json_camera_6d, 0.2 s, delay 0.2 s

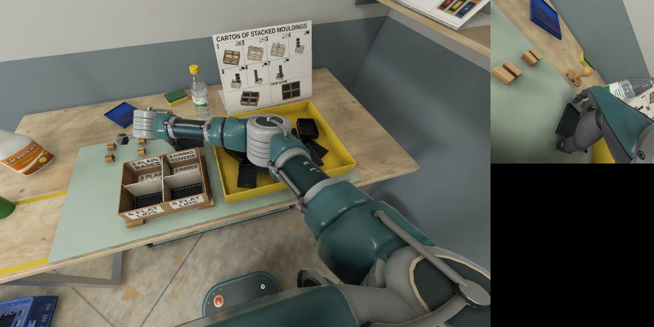R -251 -85 722, 24 49 84, -26 -80 54, 56, tips 15 -2 124, 15 95 125, 6 44 67, -10 42 59, -22 41 53. Base. Camera 577, 0 -56 -83
{"arm": {"position": [-0.251, -0.085, 0.722], "rotation": [-0.935, 0.347, 0.067, -0.258, -0.800, 0.541], "gripper": 0.056, "thumb": [0.015, -0.002, 0.124], "index": [0.015, 0.095, 0.125], "middle": [0.006, 0.044, 0.067], "ring": [-0.010, 0.042, 0.059], "little": [-0.022, 0.041, 0.053]}, "base": [0.000, 0.000, 0.000]}

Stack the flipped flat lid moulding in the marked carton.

{"arm": {"position": [-0.251, -0.087, 0.719], "rotation": [-0.935, 0.347, 0.067, -0.258, -0.800, 0.541], "gripper": 0.057, "thumb": [0.015, -0.003, 0.124], "index": [0.015, 0.096, 0.125], "middle": [0.006, 0.044, 0.073], "ring": [-0.010, 0.041, 0.065], "little": [-0.021, 0.040, 0.058]}, "base": [0.000, 0.000, 0.000]}
